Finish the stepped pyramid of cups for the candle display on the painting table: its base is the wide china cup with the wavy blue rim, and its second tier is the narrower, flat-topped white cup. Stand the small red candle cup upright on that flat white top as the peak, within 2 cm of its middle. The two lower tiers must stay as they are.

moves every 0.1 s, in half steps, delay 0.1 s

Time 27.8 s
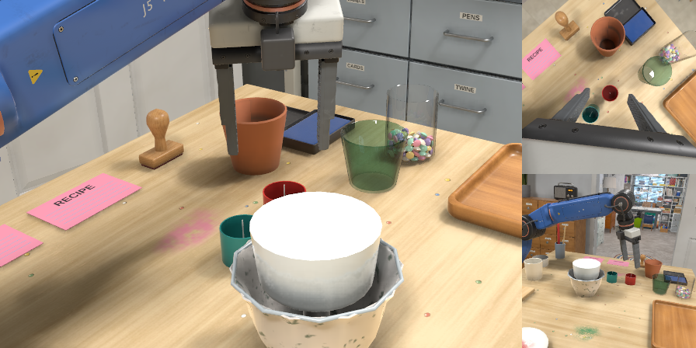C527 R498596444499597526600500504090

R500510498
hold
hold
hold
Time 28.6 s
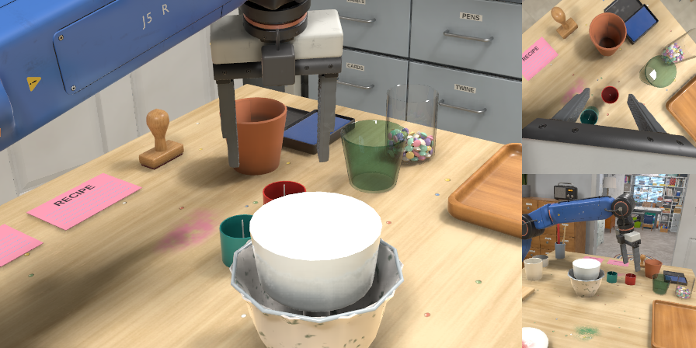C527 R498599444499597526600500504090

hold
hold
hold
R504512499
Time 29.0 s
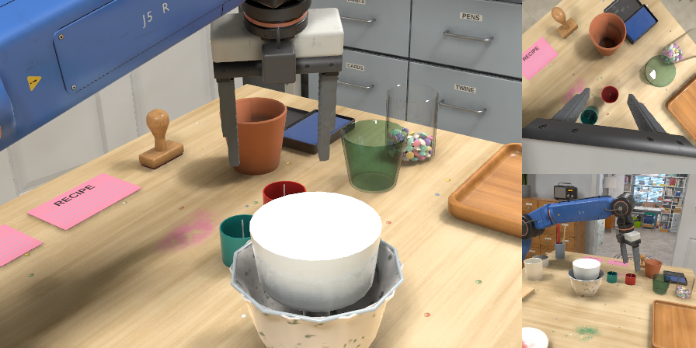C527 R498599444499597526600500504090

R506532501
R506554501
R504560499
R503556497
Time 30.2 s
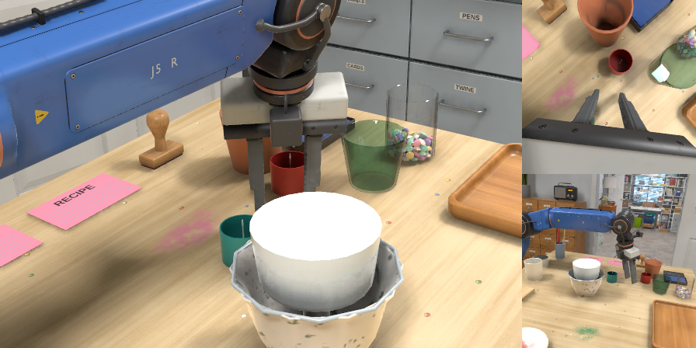C527 R499616444499597526600500504047

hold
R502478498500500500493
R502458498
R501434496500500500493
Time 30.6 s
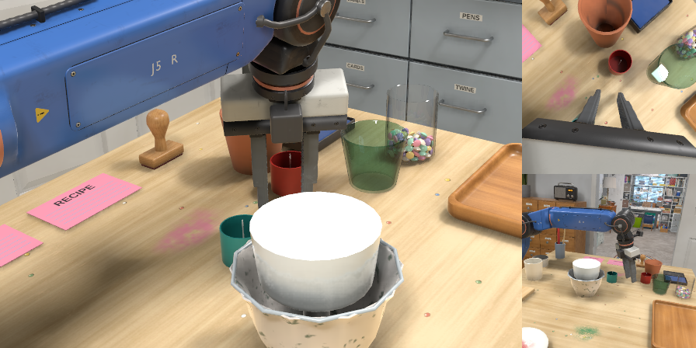C527 R500614444499597526600500504040

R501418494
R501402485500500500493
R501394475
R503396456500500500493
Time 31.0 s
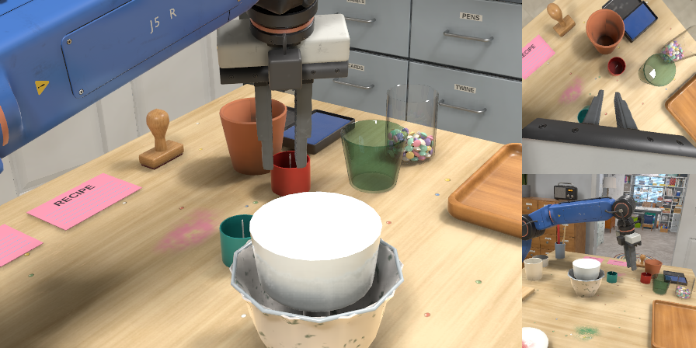C527 R500598443499597526600500504026

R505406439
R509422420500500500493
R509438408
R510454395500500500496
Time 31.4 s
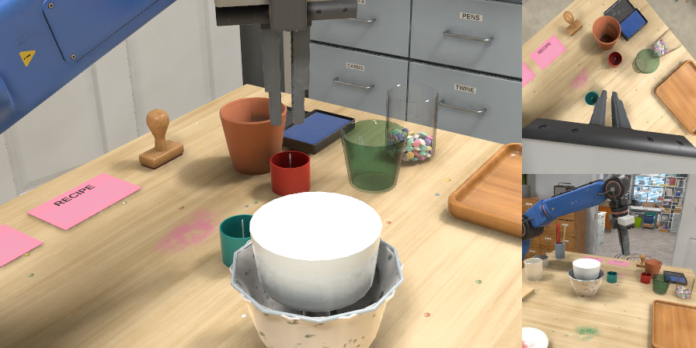C527 R501581431499597526600500504012

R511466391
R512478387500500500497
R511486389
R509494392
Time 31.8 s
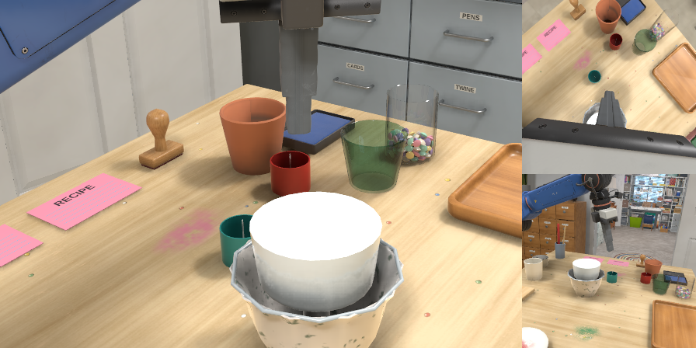C527 R503575409499596526600500504000

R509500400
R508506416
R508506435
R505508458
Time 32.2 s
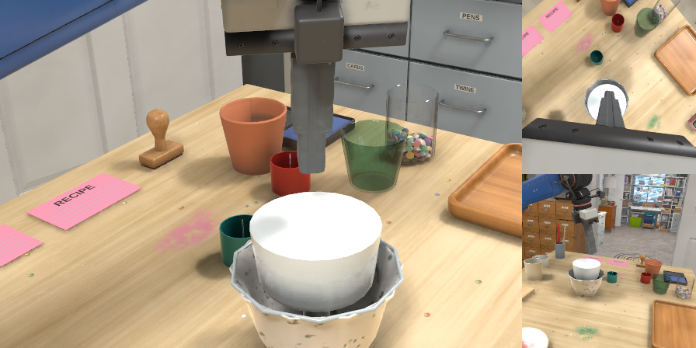C527 R505576391499596526600500504000

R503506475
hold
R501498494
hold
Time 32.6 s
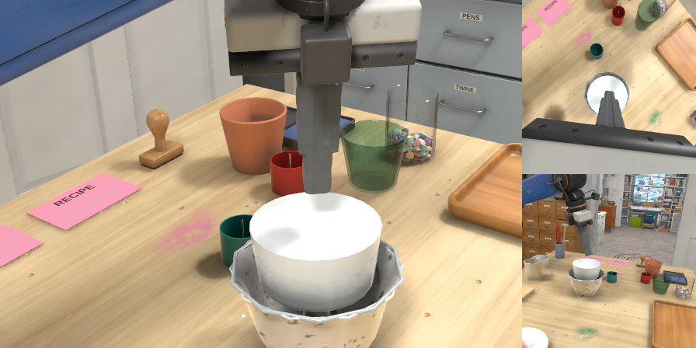C527 R506577387499597526600500504000

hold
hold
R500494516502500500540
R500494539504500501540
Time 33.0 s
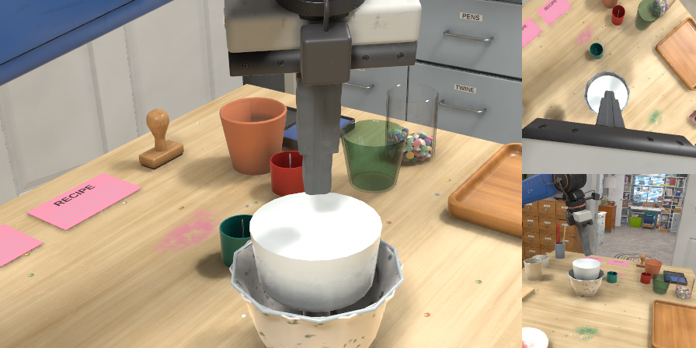C527 R506577387499597526600500504000

R502494565506500501540
R501496580508500500540
R500498594510500500540
R499500600511500502540
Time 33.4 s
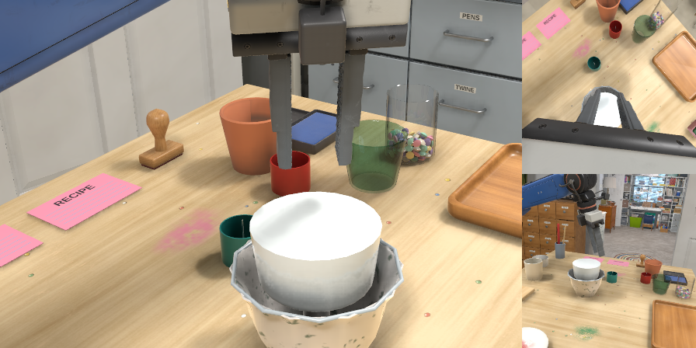C527 R506577401499595530600500504054

R499506607513500501523
R497510607513500501500
R494512604512500499500
R496516603512500499500
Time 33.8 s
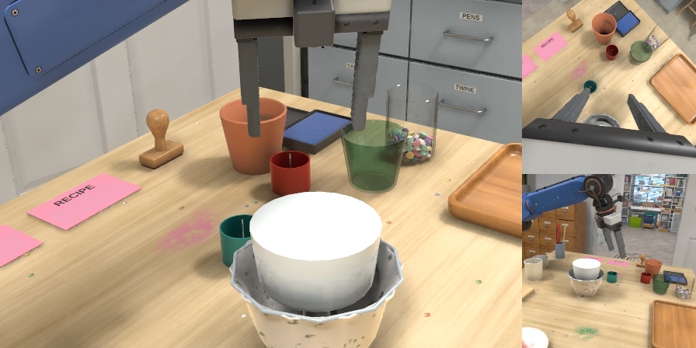C527 R505579422498593536600500504090

R494520602512500499500
R496524601513500501500
R493530600513500501500
R494534595513500501500
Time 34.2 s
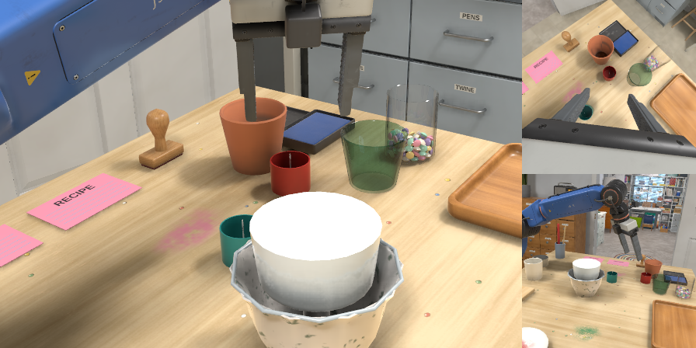C527 R504584443498590543600500504090

R491540590512500499500
R495542579510500500500
R495542561
R497536542504500501500
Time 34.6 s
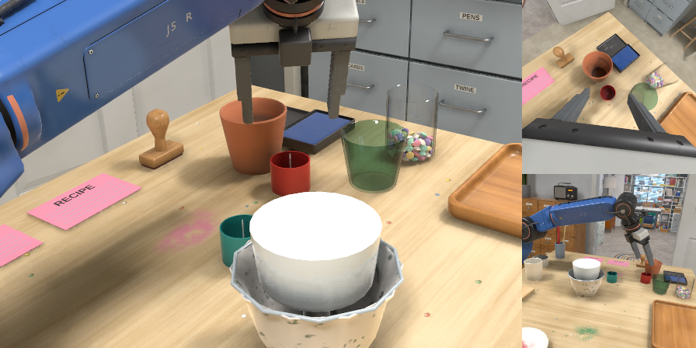C527 R502593461498587549600500504090

R497524523504500499500
R498516511
hold
hold
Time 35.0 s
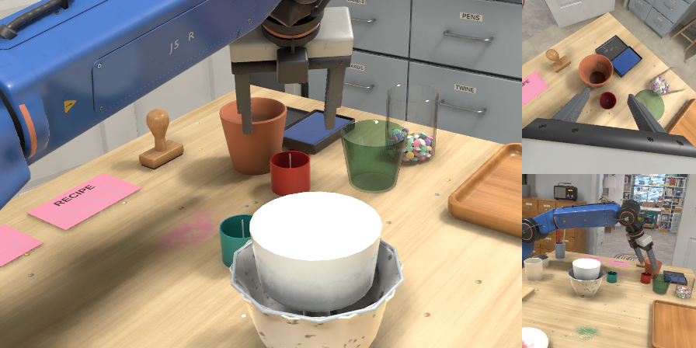C527 R502599466498587550600500504090

hold
R502496498500500500478
hold
hold
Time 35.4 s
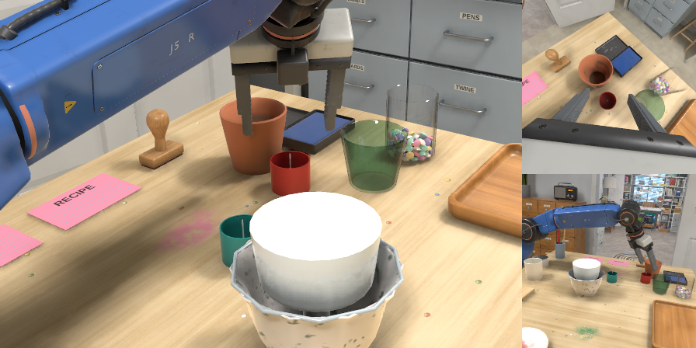C527 R502599466498587550600500504090

hold
hold
hold
R499498496
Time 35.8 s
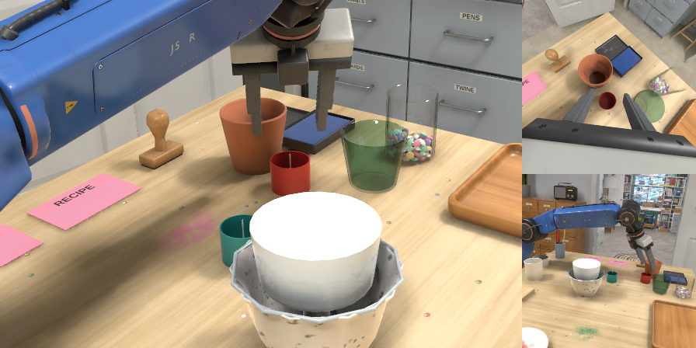C527 R502599466498587550600500504068

R501510494506494501500
R501526494513488501500
R501542494517484502500
R500552498519482502500
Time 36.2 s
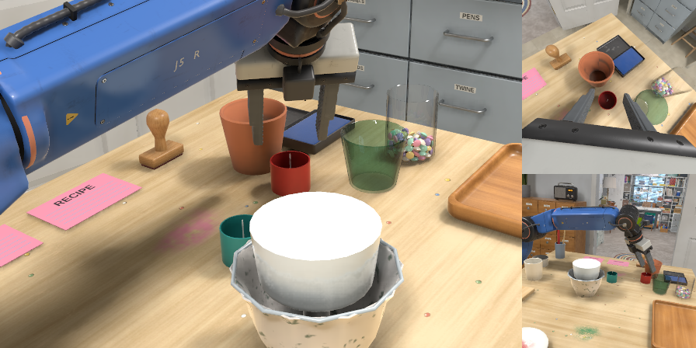C527 R502603466495584554600500509068

R502552500513488501500
R500544500
R498528498
R500516498
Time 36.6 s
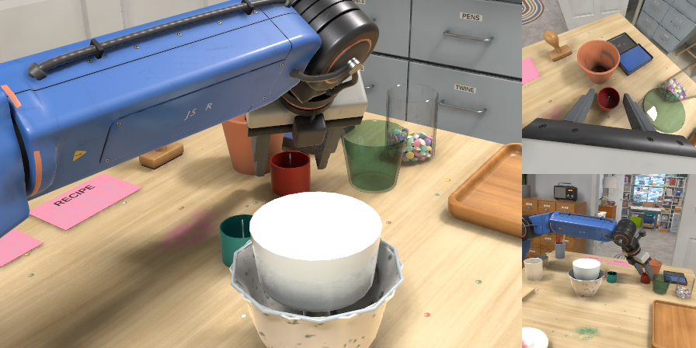C527 R502613466490580559599500516068

R500506498
hold
hold
R502494498500500500479
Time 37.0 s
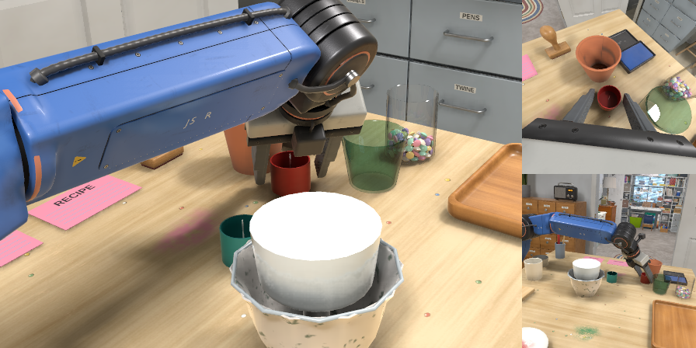C527 R501615466490580559599500516068

hold
hold
hold
hold
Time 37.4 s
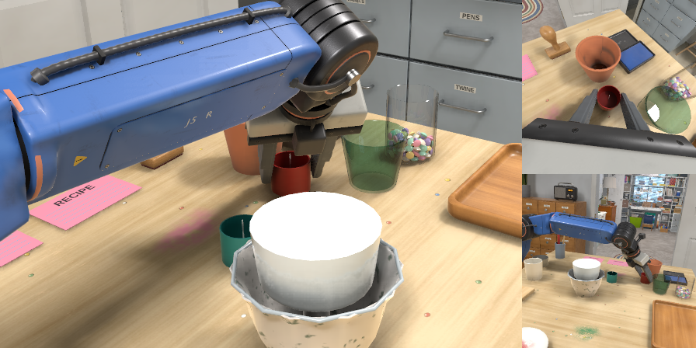C527 R502615466490580559599500516049

hold
hold
hold
R500478498500500500493
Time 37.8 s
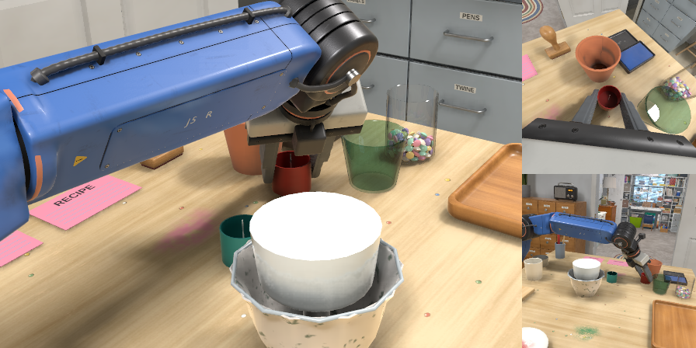C527 R502615466490580559599500516049

R499456496
R499428494
R500412490500500500504
R501398477
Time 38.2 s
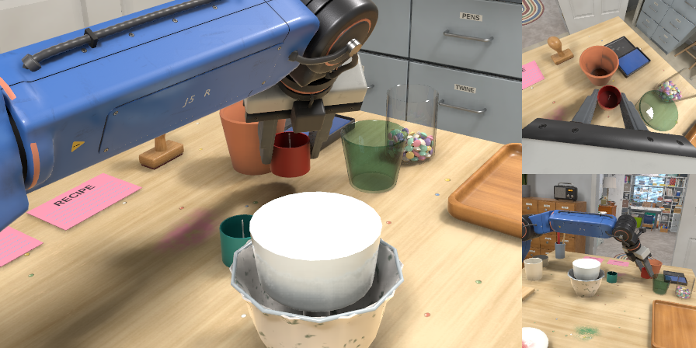C527 R501606466490580559599500516049

R502392463
R503398438
R502414418
R503432401
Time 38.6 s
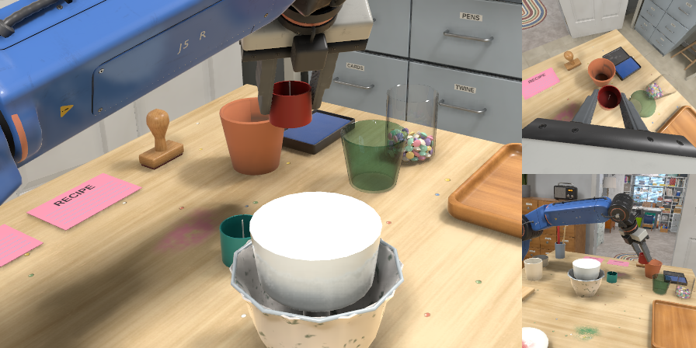C527 R502587457490580559599500516049

R505446390
R506462386
R505470382
R505478380
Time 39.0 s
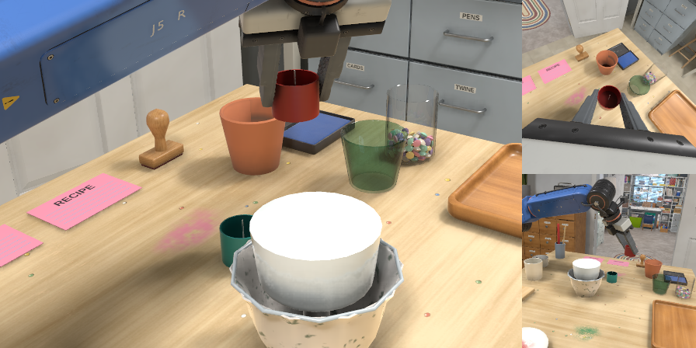C527 R503577436490580560599500516049

R504482378
R504488378
R505492380
R504496387
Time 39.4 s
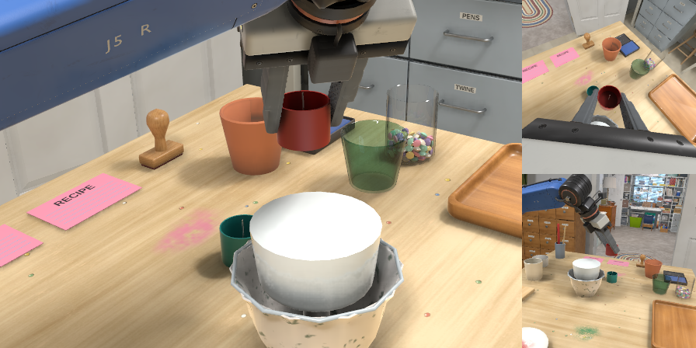C527 R504575412490580560599500516049

R503500393
R503502409
R503504430
R502504454
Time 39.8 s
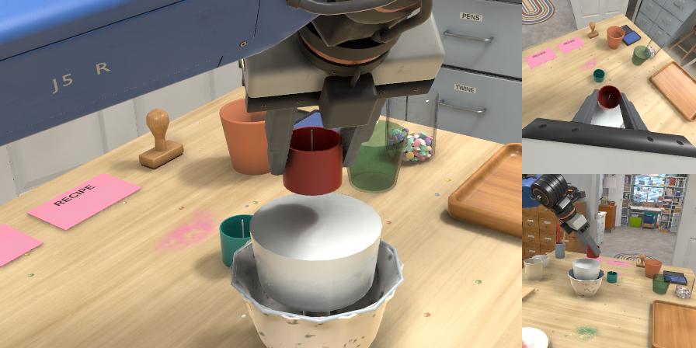C527 R505575392490580560599500516049

R500504473
R499500488
hold
hold
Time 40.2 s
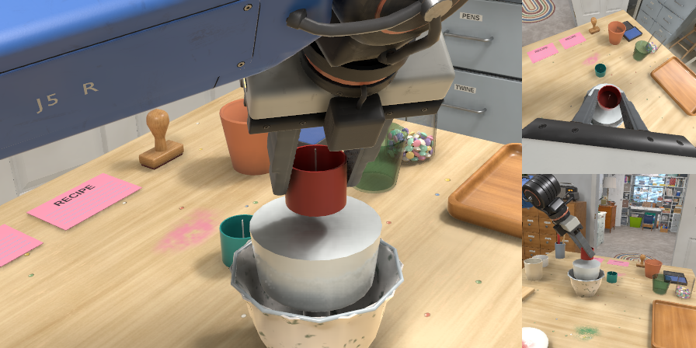C527 R505576388490580559599500516049

R499508496
R499518494
R499522494
R499516496
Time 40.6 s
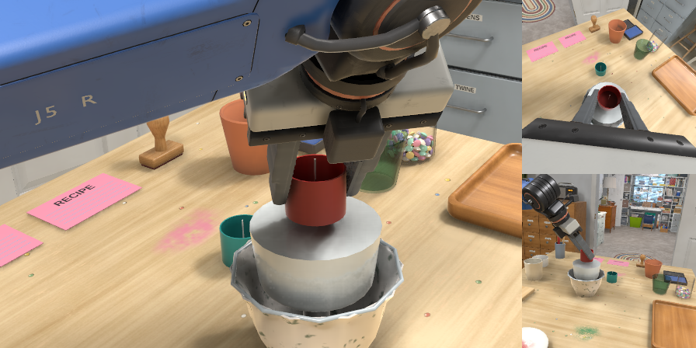C527 R505579387490580559599500516049

R502512498
R502506498
hold
R499498496
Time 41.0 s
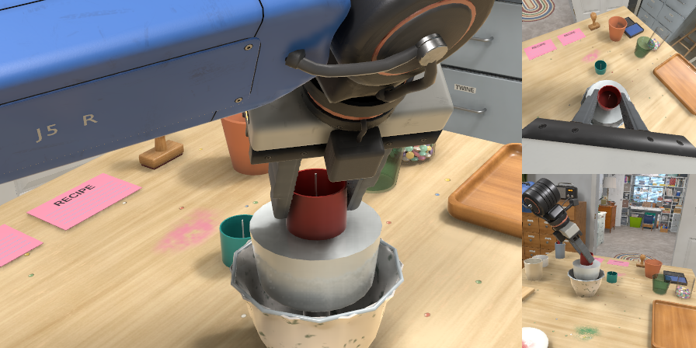C527 R505582387490580559599500516049

hold
hold
hold
R500498498500500500525
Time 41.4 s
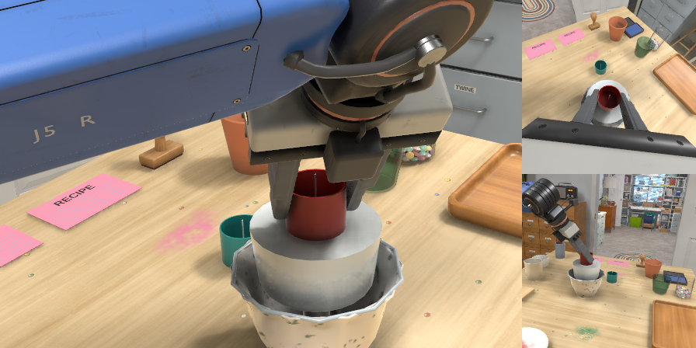C527 R505582387490580559599500516049

hold
hold
hold
hold
